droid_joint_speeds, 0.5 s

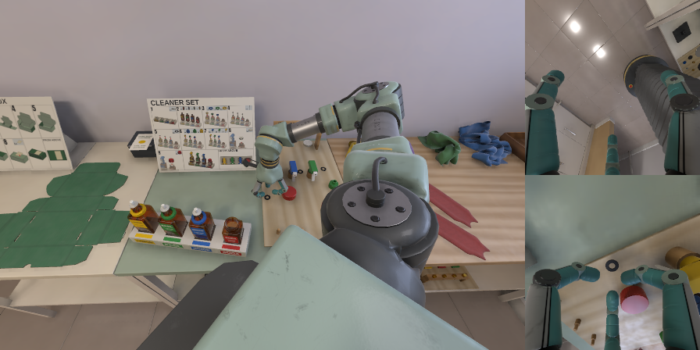R joints 74 80 -104 111 -125 75 -61, 346 -454 49, -1 0 -100, -26 -97 0, 31, tips 0 -28 133, 19 11 131, -18 11 131. L joints 129 85 -102 124 -128 143 -74, 304 429 349, 0 0 -100, 50 -87 0, 142, tips 0 82 147, 71 -41 147, -71 -41 147. Torso joints 425. Base. Head -52 47. Camera 73 -63 659, 41 -53 -74, -79 -61 0

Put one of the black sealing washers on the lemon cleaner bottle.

[-0.17, -0.12, -0.03, -0.13, -0.04, -0.22, 0.13, 0.75, 0.000, 0.002, 0.000, 0.000, 0.000, 0.000, 0.000, 0.000, 0.000, 0.00, 0.00, 0.00, 0.00, 0.00, 0.00, 0.00, 0.00, 0.000, 0.000, 0.000, 0.000, 0.000, 0.000, 0.000, 0.000, 0.000, 0.000, 0.000, 0.000, 0.000, 0.00, 0.00]
